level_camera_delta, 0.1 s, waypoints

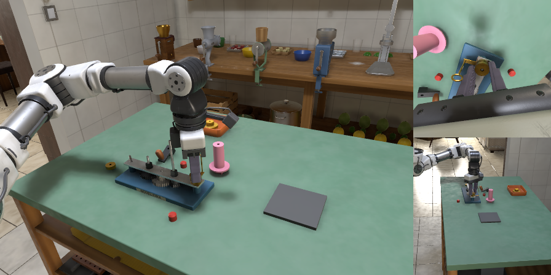R -49 390 559, 0 100 1, 10 1 -99, 27. Base. Camera 458, -3 47 88, 100 6 0

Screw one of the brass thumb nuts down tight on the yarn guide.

R500500501500501500515 B500500500
